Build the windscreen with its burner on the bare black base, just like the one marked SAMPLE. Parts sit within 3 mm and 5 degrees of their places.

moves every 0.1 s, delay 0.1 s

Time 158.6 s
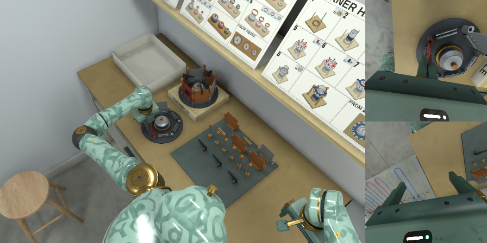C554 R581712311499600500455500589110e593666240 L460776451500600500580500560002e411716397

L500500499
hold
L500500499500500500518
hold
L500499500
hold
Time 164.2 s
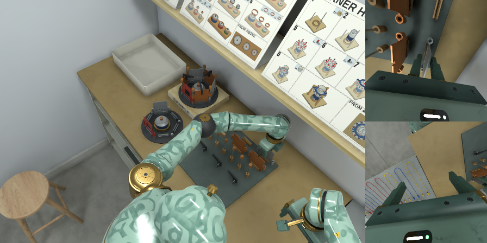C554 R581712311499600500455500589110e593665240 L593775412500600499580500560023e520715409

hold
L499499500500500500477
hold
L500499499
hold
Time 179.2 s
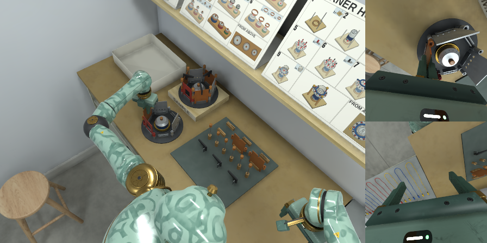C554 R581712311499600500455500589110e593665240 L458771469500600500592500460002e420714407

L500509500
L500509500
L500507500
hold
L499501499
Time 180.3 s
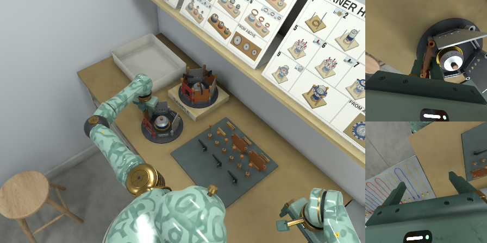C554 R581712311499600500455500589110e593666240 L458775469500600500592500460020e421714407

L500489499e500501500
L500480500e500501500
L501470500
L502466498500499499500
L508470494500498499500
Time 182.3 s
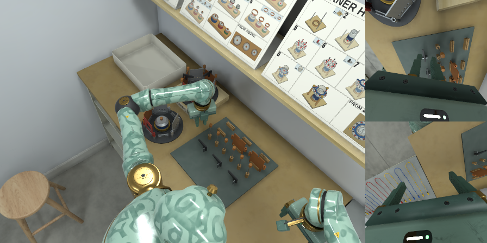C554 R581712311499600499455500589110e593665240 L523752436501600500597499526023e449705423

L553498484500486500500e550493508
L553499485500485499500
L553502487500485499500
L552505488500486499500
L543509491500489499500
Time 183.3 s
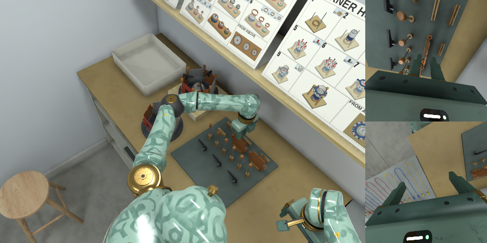C554 R581712311499600500455500589110e593666240 L564760425500600500580500560023e491704424

hold
L499500500
L499501500
L499506500
L500511500500500501500
L500518500
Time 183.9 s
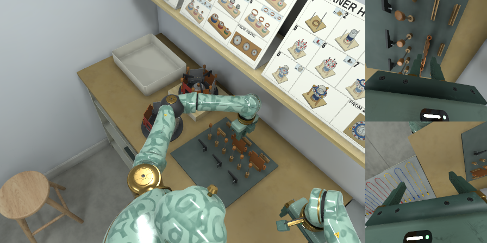C554 R581712311499600500455500589110e593666240 L564761425501600500580500560023e491705424

L500523500
L499525499
L499522499
L500516500
L500510500
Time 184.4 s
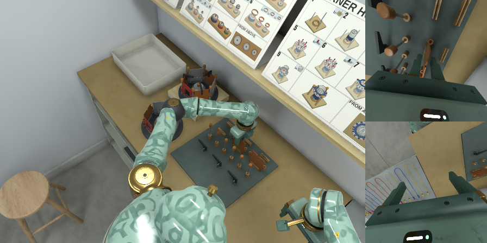C554 R581712311499600500455500589110e593666240 L564772425499600500580501560023e492710424

L500505500
hold
hold
L499499499500500500477
hold
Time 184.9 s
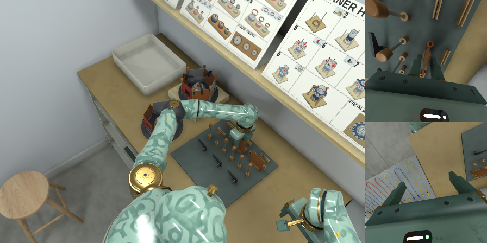C554 R581712311499600500455500589110e593666240 L564775425500600500580500560023e492712424

hold
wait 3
L500499500
L500497500
L500490500
L499482500
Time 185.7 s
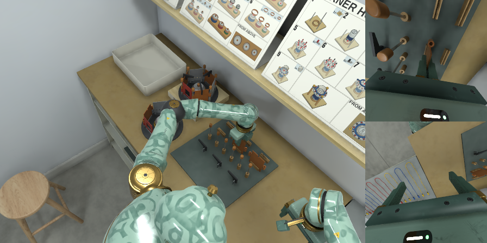C554 R581712311499600500455500589110e593666240 L564775425500600499580501560002e492712424

L498477502
L495476504
L488477512
L480479520
L472482527
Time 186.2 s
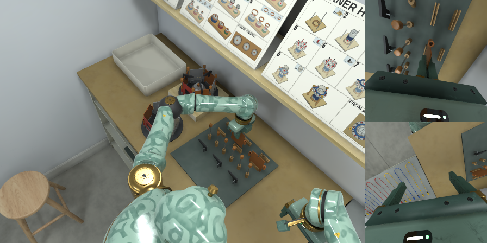C554 R581712311499600500455500589110e593666240 L560763429500600500580500560002e489707425

L466485532
L461488534500500500500
L459490534e466495501
L458491532
L457492530
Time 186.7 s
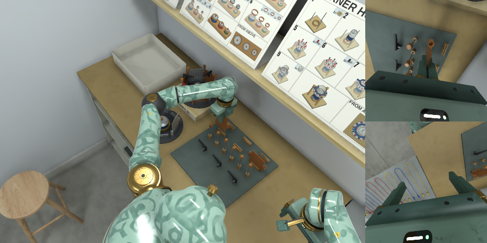C554 R581712311499600500455500589110e593665240 L542756446500600500580500560002e473705427

L456495529
L455495528
L454496526
L452496525
L452497523
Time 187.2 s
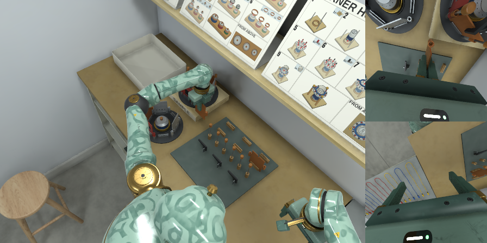C554 R581712311499600500455500589110e593665240 L519754461500600500580500560002e457705425

L452498521
L454500518
L457502516
L465507512
L476512507
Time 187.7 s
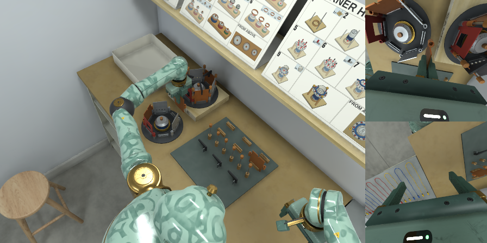C554 R581712311499600500455500589110e593665240 L495754472500600500580500560002e444705422

L487515503
L494515501
L499510500
L500504500
hold
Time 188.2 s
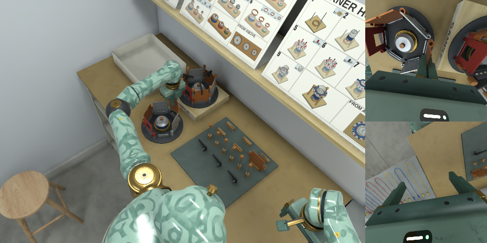C554 R581712311499600500455500589110e593665240 L490761473500600500580500560002e441706420

hold
L500502499
L500505499
L500507499
L500508500
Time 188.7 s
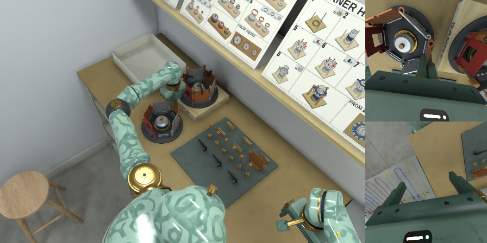C554 R581712311499600500455500589110e593665240 L490763473500600500580500560002e441706420

L499510499
L498512499
L498511499
L499510499
L500508499
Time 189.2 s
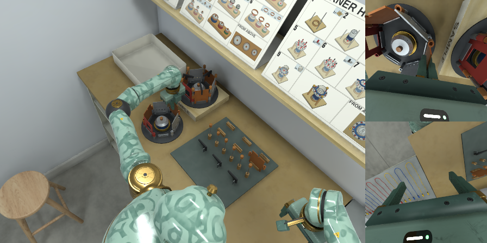C554 R581712311499600500455500589110e593665240 L490768473500600500580500560002e441706420

L500506499
L500505500
L500506500
L500508500
L500509499
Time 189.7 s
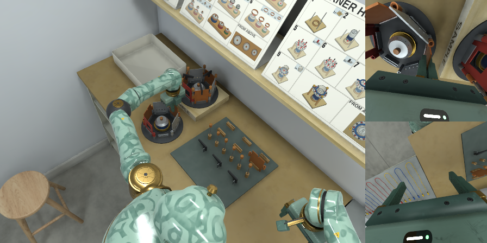C554 R581712311499600500455500589110e593665240 L490772473500600500580500560002e441707420

L500509499
L500507500
L499503500
hold
hold
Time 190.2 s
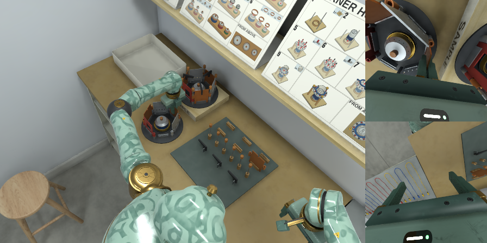C554 R581712311499600500455500589110e593665240 L490776473500600500580500560002e442707420

L500500500500500500518
hold
hold
L500499499
hold
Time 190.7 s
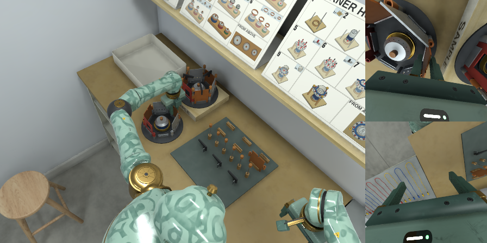C554 R581712311499600500455500589110e593665240 L490776473500600500580500560020e442707420

hold
L499494500
L499486500
L502476497
L506469494
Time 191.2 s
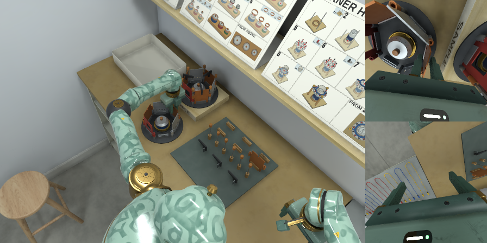C554 R581712311499600500455500589110e593665240 L490772473500600500580500560020e441707420

L511467488
L516468481
L523472474
L529476468
L535481464
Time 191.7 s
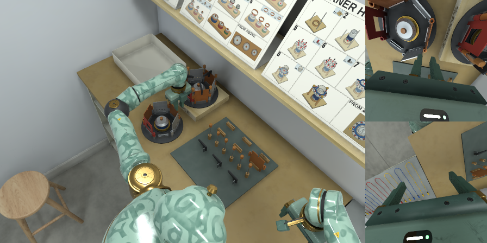C554 R581712311499600499455500589110e593665240 L498756464500600500580500560020e440705420

L537487462
L539491462499500500503
L540494463
L541496464e526498509
L542498465e529496509
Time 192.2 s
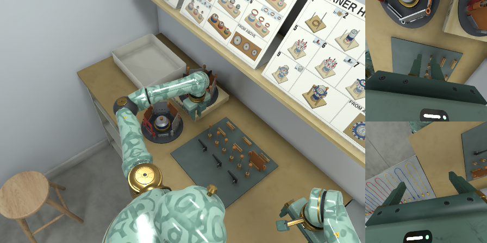C554 R581712311499600499455500589110e593665240 L518751444500600500580500560023e447705423

L542499465e533496508
L543501466e537498507
L544501468e538497505
L544501469
L544501470
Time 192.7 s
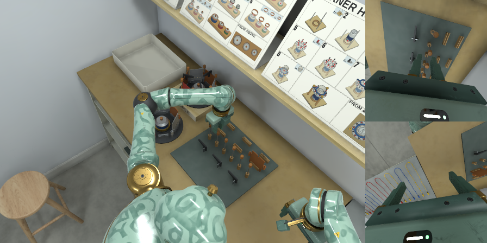C554 R581712311499600500455500589110e593665240 L540751427500600500580500560023e466703426

L545502470
L546501472
L546501473
L546502474
L545504476
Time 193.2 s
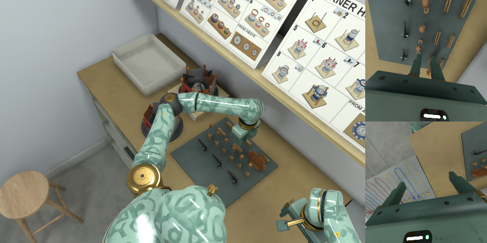C554 R581712311499600499455500589110e593665240 L564752411499600499580501560023e490702424

L539507480
L530511485
L519514491
L509516496
L503514500
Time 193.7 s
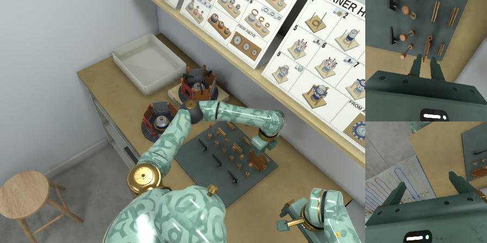C554 R581712311499600500455500589110e593665240 L580757403499600499580501560023e509704417

hold
hold
hold
L499505499
L499512499500500499500
L500519500
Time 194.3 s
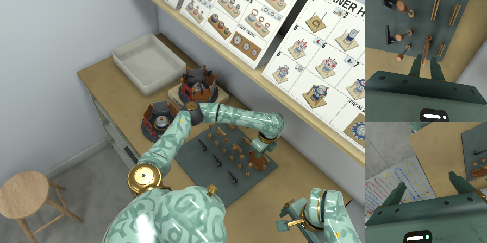C554 R581712311499600500455500589110e593665240 L581761403500600499580500560023e509707417

L500523500
L500524500
L500522500
L499516500
L499511499
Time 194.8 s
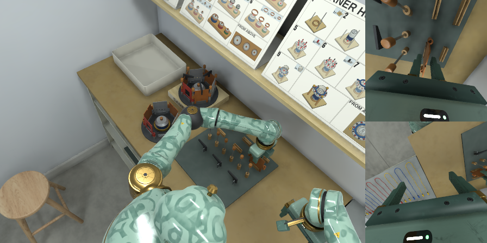C554 R581712311499600500455500589110e593665240 L581772403501600499580500560023e509713417

hold
hold
hold
L500500500500500500477
hold
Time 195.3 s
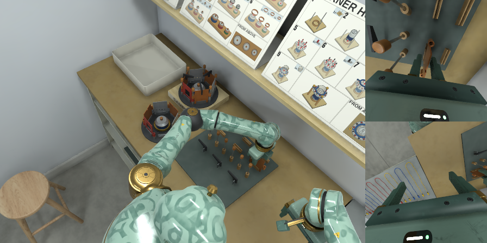C554 R581712311499600500455500589110e593665240 L581775403501600499580500560023e509715417

hold
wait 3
L499499500
L499496500
L500489500
L499480500
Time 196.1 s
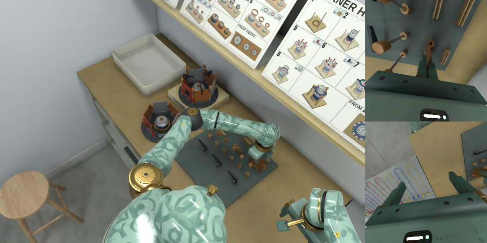C554 R581712311499600500455500589110e593665240 L581775403501600499580500560002e509715417

L497466501
L494455503500498500500
L489454507500496500500
L482459511500495500500
L473464516500492501500
